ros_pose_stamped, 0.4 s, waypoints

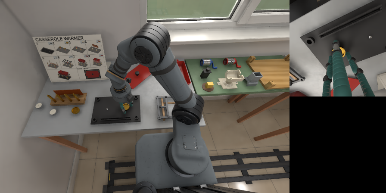R 370 258 831, -1 0 -100, -31 95 0, 56. Base. Head -4 58. Camera 9 164 1519, 53 -4 -85, -7 -100 0
pose: {position: {x: 0.3698, y: 0.2578, z: 0.8309}, orientation: {x: 0.159, y: -0.987, z: 0.000, w: 0.003}}
gripper: {position: 0.0565}
base: {forward: 0.0000, left: 0.0000, turn_left: 0.000}
head: {pan: -0.071, tilt: 1.013}

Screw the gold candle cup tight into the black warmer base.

pose: {position: {x: 0.3697, y: 0.2574, z: 0.8291}, orientation: {x: 0.317, y: -0.948, z: -0.002, w: 0.003}}
gripper: {position: 0.0375}
head: {pan: -0.072, tilt: 1.013}
